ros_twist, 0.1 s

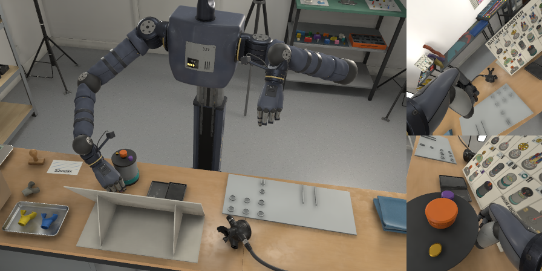R 562 -188 29, -22 14 -97, 53 85 0, 14, tips 15 26 124, 15 67 125, 6 44 74, -10 40 66, -21 39 60. L 441 299 373, 0 0 -100, -100 0 0, 0, tips 21 -44 80, 17 -48 124, 6 -43 74, -10 -40 66, -22 -38 60. Base. Camera 1375 335 1112, -73 -18 -66, -26 96 3

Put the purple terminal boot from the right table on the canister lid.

right_twist: {linear: {x: -0.003, y: 0.003, z: -0.022}, angular: {x: 0.00, y: 0.00, z: 0.04}}
right_gripper: {position: 0.014}
right_thumb: {thumb_x: 0.000, thumb_y: 0.000, thumb_z: 0.000}
right_index: {index_x: 0.000, index_y: 0.000, index_z: 0.000}
right_middle: {middle_x: 0.000, middle_y: 0.000, middle_z: 0.000}
right_ring: {ring_x: 0.000, ring_y: 0.000, ring_z: 0.000}
right_little: {little_x: 0.000, little_y: 0.000, little_z: 0.000}
left_twist: {linear: {x: 0.000, y: 0.000, z: 0.000}, angular: {x: 0.00, y: 0.00, z: 0.00}}
left_gripper: {position: 0.000}
left_thumb: {thumb_x: 0.000, thumb_y: 0.000, thumb_z: 0.000}
left_index: {index_x: 0.000, index_y: 0.000, index_z: 0.000}
left_middle: {middle_x: 0.000, middle_y: 0.000, middle_z: 0.000}
left_ring: {ring_x: 0.000, ring_y: 0.000, ring_z: 0.000}
left_little: {little_x: 0.000, little_y: 0.000, little_z: 0.000}
cmd_vel: {linear: {x: 0.000, y: 0.000}, angular: {z: 0.00}}
